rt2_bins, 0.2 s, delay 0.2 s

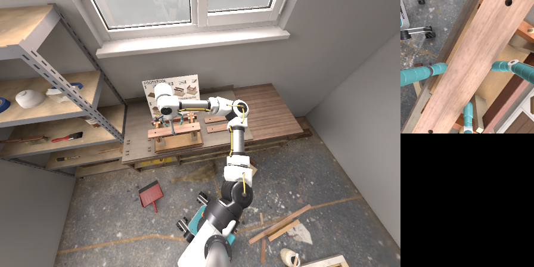R 561 -299 220, 0 1 -100, 77 -64 -1, 77, tips 0 -41 199, 40 24 200, -40 25 199. Base. Head -50 60. Camera 143 -60 948, 32 -38 -87, -77 -64 0

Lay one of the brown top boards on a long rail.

0 127 128 125 128 127 128 164 128 128 128 128 128 128 128 128 128 128 128 128 128 128
